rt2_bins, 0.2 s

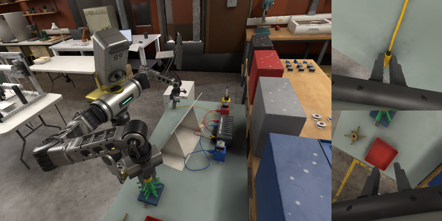R 469 -331 1196, 0 0 -100, 54 84 0, 30. L 128 473 897, -15 -14 -98, 67 -74 0, 12. Base. Camera 740 -583 1719, -45 69 -57, 87 49 -10

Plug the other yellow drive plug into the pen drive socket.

0 128 128 128 128 128 128 186 132 129 142 128 128 136 254 128 128 128
